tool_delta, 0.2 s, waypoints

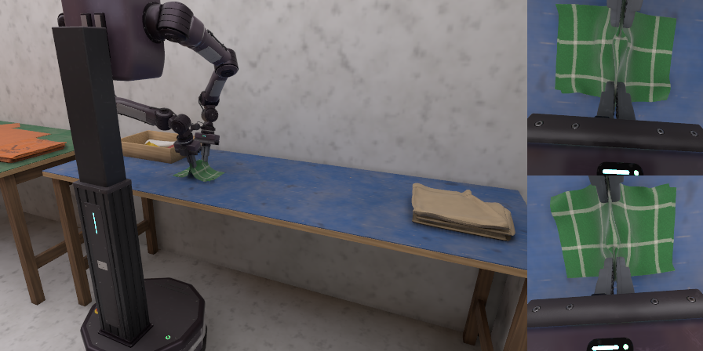R -276 513 1612, -12 95 -28, -91 0 40, 4. L -315 513 1525, 12 95 28, 92 0 -40, 3. Base. Camera 576, 0 35 94, 100 0 0

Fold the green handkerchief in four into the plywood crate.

R507500477499500501496 L507499479500500501499 B500500500
